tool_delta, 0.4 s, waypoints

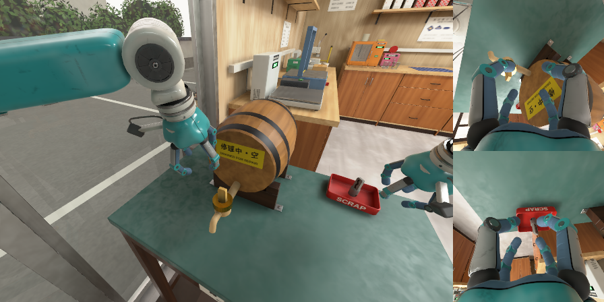R 395 297 272, 8 94 33, -23 -30 93, 40, tips 0 -27 123, 27 0 123, 0 27 123, -27 0 123. L -60 222 301, 14 96 26, -78 -5 62, 59, tips 0 36 122, 36 0 123, 0 -36 123, -36 0 123. Base. Head 2 34. Camera 450, 0 56 83, 100 0 0

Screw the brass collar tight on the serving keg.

done
